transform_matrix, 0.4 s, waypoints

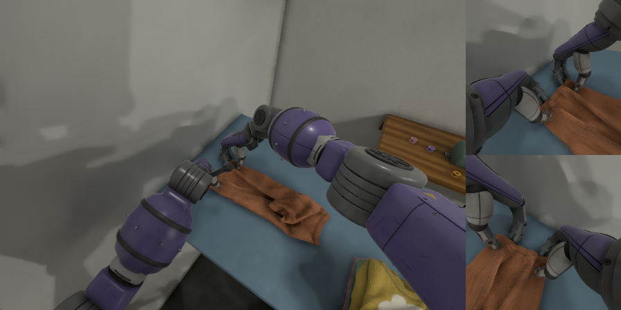R 587 73 17, -15 0 -99, 46 89 -7, 26, tips 15 25 124, 21 65 125, 4 67 125, -13 65 122. L 507 116 22, 20 -32 -93, -81 -58 3, 23, tips 15 -27 124, 21 -67 125, 4 -64 126, -12 -73 121. Base. Head 8 48. Camera 151 11 546, 66 9 -74, 14 -99 0
right matrix: -0.876 0.458 -0.150 0.587 0.463 0.886 0.000 0.073 0.133 -0.069 -0.989 0.017; gripper: 0.026; thumb: 0.015 0.025 0.124; index: 0.021 0.065 0.125; middle: 0.004 0.067 0.125; ring: -0.013 0.065 0.122
left matrix: 0.548 -0.813 0.198 0.507 -0.749 -0.582 -0.318 0.116 0.374 0.026 -0.927 0.022; gripper: 0.023; thumb: 0.015 -0.027 0.124; index: 0.021 -0.067 0.125; middle: 0.004 -0.064 0.126; ring: -0.012 -0.073 0.121
base: 0.000 0.000 0.000
head: 0.139 0.836

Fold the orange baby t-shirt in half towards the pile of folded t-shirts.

right matrix: -0.876 0.458 -0.151 0.585 0.464 0.886 0.000 0.068 0.134 -0.070 -0.988 0.016; gripper: 0.013; thumb: 0.015 0.031 0.124; index: 0.021 0.057 0.125; middle: 0.004 0.060 0.125; ring: -0.013 0.057 0.122
left matrix: 0.549 -0.813 0.193 0.502 -0.747 -0.581 -0.324 0.112 0.376 0.033 -0.926 0.019; gripper: 0.010; thumb: 0.015 -0.034 0.125; index: 0.021 -0.060 0.125; middle: 0.004 -0.054 0.126; ring: -0.013 -0.068 0.121
